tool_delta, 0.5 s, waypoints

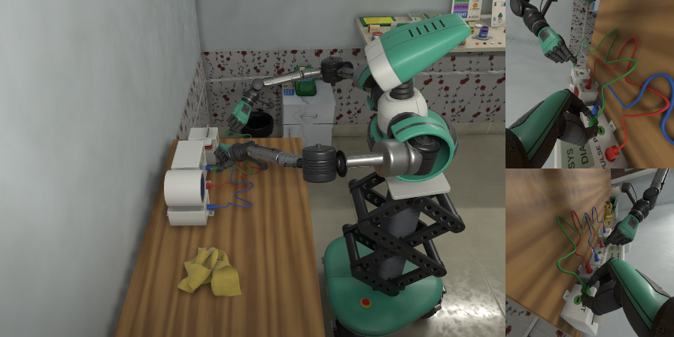R -128 993 1497, -65 76 1, -2 0 -100, 5, tips 16 33 124, 15 60 126, 7 45 62, -10 43 56, -22 42 51. L -165 994 1253, -65 76 2, -3 0 -100, 5, tips 16 -33 124, 15 -60 126, 7 -45 63, -10 -43 56, -22 -41 51. Base. Camera 1074, -2 62 78, 100 4 0

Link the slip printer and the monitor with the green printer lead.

R509499543498500498495t500507498i501491497m500500500r499500499l501499501 L508498542502500499495t501490497i501509497m500500500r500501500l501502502 B501500500
